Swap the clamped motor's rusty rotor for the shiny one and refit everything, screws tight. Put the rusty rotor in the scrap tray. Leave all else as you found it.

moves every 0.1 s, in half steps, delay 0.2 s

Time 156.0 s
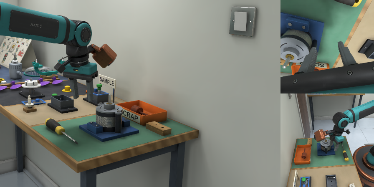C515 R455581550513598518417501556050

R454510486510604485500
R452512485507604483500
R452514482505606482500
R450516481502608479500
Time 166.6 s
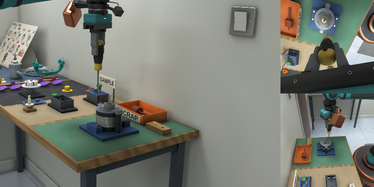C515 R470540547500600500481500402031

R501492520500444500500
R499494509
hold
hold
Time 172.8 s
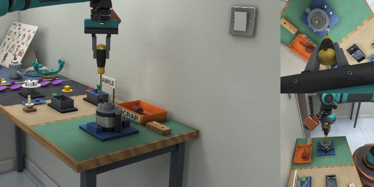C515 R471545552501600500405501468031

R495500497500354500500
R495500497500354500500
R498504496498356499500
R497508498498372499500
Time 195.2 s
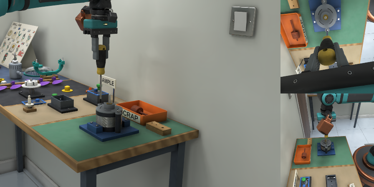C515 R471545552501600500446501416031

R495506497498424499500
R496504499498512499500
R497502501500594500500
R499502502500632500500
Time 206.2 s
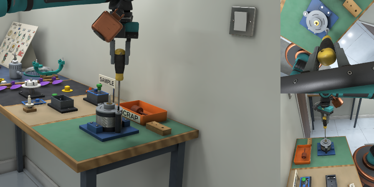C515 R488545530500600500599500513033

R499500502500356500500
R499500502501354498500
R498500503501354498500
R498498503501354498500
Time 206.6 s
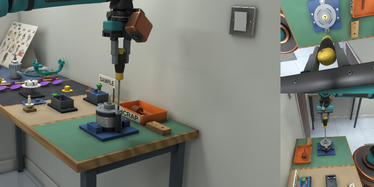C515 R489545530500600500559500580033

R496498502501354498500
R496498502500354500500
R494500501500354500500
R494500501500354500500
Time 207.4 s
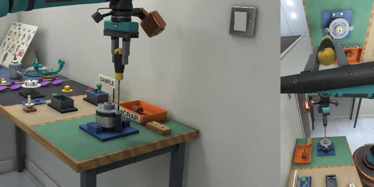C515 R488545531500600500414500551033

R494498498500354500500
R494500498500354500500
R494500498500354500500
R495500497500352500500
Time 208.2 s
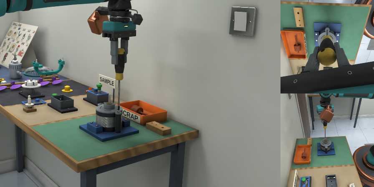C515 R488545531500600500458500409033

R497504498500510500500
R497502501500590500500
R498502503500628500500
R498502503500640500500
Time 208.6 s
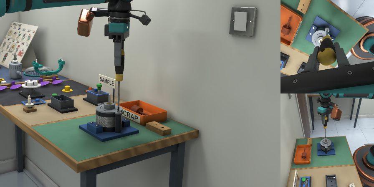C515 R488546531500600500473500404033

R499502502500642500500
R500502500501642498500
R500502500501642498500
R500502500501644498500
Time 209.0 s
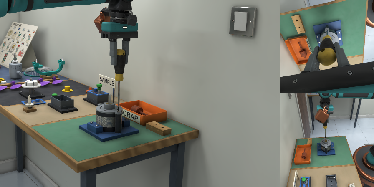C515 R488546531500600500413500451033

R500502500501644498500
R500502500500644500500
R498502499501642498500
R499502497501642498500
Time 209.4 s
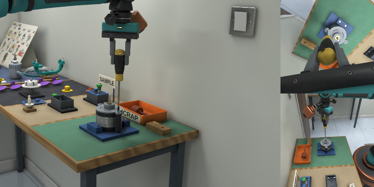C515 R488546531500600500405500530033

R499502497499642497500
R499502497500642500500
R498502499498642499500
R497502498498642499500
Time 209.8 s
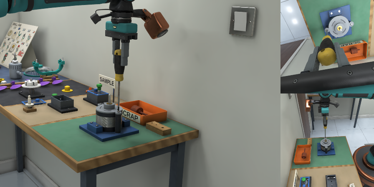C515 R489546531500600501456499590033

R497502498498642499500
R495502497500642500500
R495502497500640500500
R495502497500640500500
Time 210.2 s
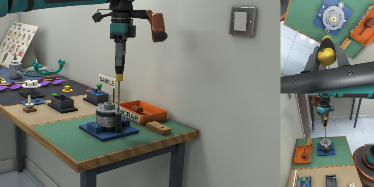C515 R489546530500600500535500594033

R494502498500640500500
R496502499500642500500
R496502499500642500500
R496502499500618500500
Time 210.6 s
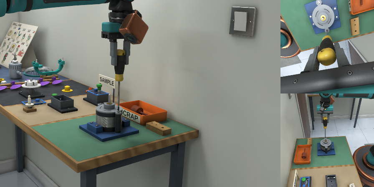C515 R488546530501600501592499540033

R496502499500574500500
R496502499500534500500
hold
hold
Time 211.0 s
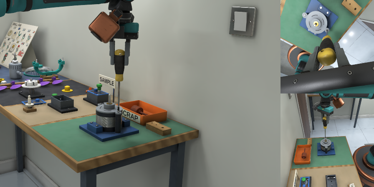C515 R488546530500600500599500489033

hold
R498496499500492500500
R498494499500480500500
R498492499498444499500
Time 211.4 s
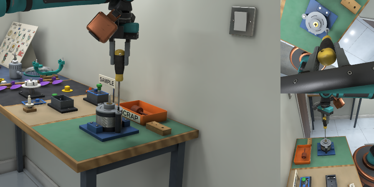C515 R488546530500600500599500488033

R498494499498406499500
R497496501498374499500
R499498502500360500500
R499498502500356500500
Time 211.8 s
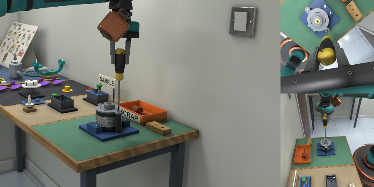C515 R488545530500600500595500531033

R499498502501354498500
R499500502501354498500
R498500503501354498500
R496500502498354499500
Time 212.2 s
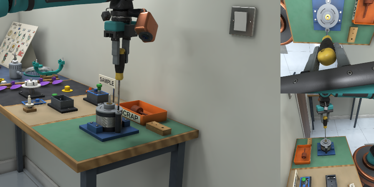C515 R489545530500600500541500591033

R496498502498354499500
R494498501500354500500
R494498501500354500500
R494500501500354500500
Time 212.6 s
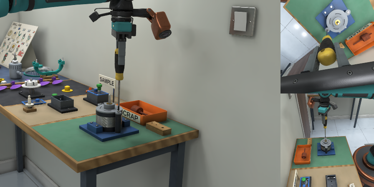C515 R489545531500600499460501592033

R494500501500354500500
R494500501500354500500
R496498499500354500500
R494498498500354500500
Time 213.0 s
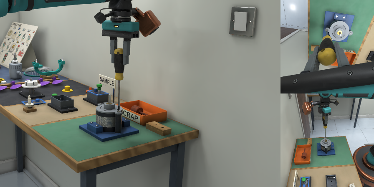C515 R488545531501600500405501532033

R494498498499354502500
R494500498499354502500
R495500497499354502500
R495500497499354502500
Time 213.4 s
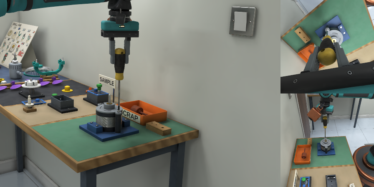C515 R488545531501600500413501451033

R495502497500354500500
R495506497498360499500
R497506498498422499500
R497504501500510500500
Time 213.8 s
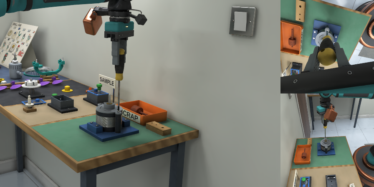C515 R488546531500600500477500403033

R499502502500590500500
R499502502500628500500
R499502502500640500500
R499502502501642498500
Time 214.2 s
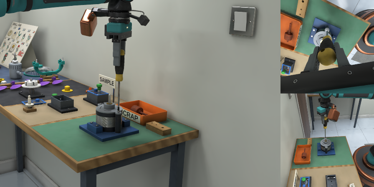C515 R488546531500600500464500407033

R499502502501642498500
R499502502501642498500
R500502500501644498500
R500502500501644498500
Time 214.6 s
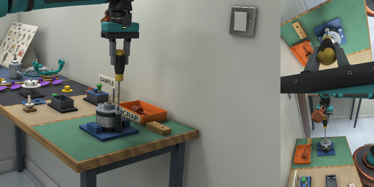C515 R488546531500600500405500470033

R499502497501644498500
R499502497501642498500
R499502497501642498500
R498502499498642499500
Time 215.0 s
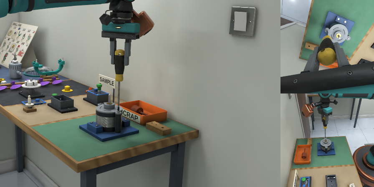C515 R488546531500600500413500549033

R498502499498642499500
R498502499498642499500
R498502496500642500500
R498502496500642500500
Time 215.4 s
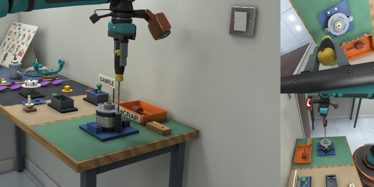C515 R489546531500600500475500597033

R497502498500642500500
R495502497498642499500
R494502498498642499500
R494502498498642499500
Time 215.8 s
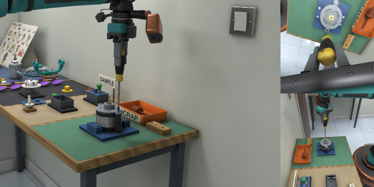C515 R489546530500600501553500585033

R494502498500642500500
R496502499500642500500
R496502499500618500500
R496502499500574500500
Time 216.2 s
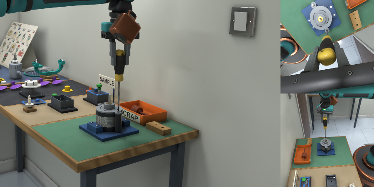C515 R488546530501600500598499520033

hold
hold
hold
hold
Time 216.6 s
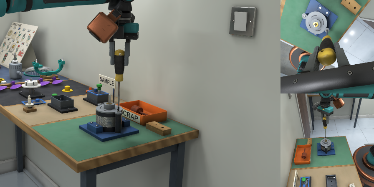C515 R488546530500600500599500488033

R498496499500494500500
R498494499500482500500
R498492499498446499500
R498494499498406499500
R497496501498374499500
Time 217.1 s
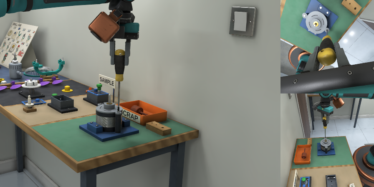C515 R488545530500600500600500498033

R499498502500360500500
R499498502500356500500
R499498502501354498500
R499500502501354498500
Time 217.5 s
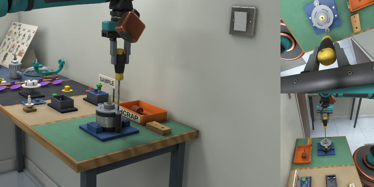C515 R489545530500600500575500566033

R498500503501354498500
R496500502498354499500
R496500502498354499500
R494498501500354500500
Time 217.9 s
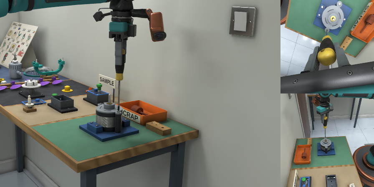C515 R489545531500600500501500600033

R494498501500354500500
R494498501500354500500
R494500501500354500500
R494500501500354500500
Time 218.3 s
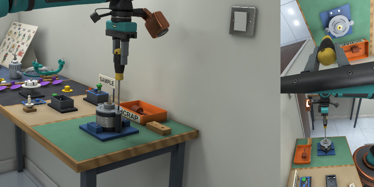C515 R488545531501600499427501568033

R496500499500354500500
R494498498500352500500
R494498498499352502500
R494498498499354502500
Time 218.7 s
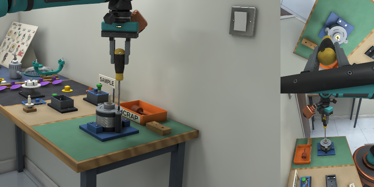C515 R488545531501600500400501491033

R495498497499354502500
R495500497500354500500
R495502497500356500500
R495506497498360499500
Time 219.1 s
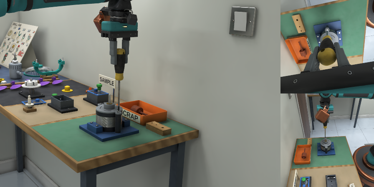C515 R488545531501600500432501427033

R497506498498424499500
R497504501498510499500
R499502502500590500500
R499502502500628500500
